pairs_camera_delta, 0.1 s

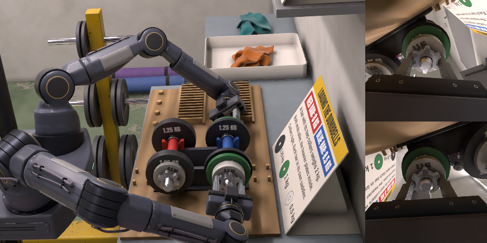R 121 161 1574, 5 -50 87, -99 -15 -2, 52. L 137 16 1830, -6 49 -87, 81 -49 -33, 52. Base. Camera 1853, -7 -87 -49

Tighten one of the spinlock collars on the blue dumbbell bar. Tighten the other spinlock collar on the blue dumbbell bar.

R: position x=+0 y=+0 z=+1 rotation rx=+1.2 ry=-13.5 rz=+23.8 grip=-8 | L: position x=+0 y=+0 z=-1 rotation rx=-1.9 ry=+13.2 rz=-24.1 grip=-10 | base forward=+0 left=+0 turn_left=+0.0
